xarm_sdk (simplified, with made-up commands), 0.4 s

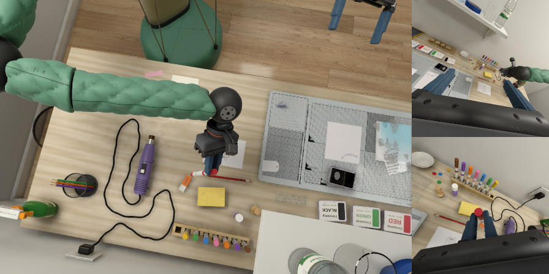R 858 -386 225, 50 -52 -70, -24 -85 46, 15. L 799 66 430, 58 -71 -39, -67 -69 28, 110. Camera 899 -433 1038, -15 11 -98, 57 82 0
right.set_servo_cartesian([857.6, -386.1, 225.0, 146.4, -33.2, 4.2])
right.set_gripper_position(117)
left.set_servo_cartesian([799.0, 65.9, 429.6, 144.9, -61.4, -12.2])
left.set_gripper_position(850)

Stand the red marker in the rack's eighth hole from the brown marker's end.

right.set_servo_cartesian([897.9, -505.1, 225.0, 175.4, -46.5, -40.0])
right.set_gripper_position(1)
left.set_servo_cartesian([799.5, 66.0, 429.9, 144.7, -61.5, -12.1])
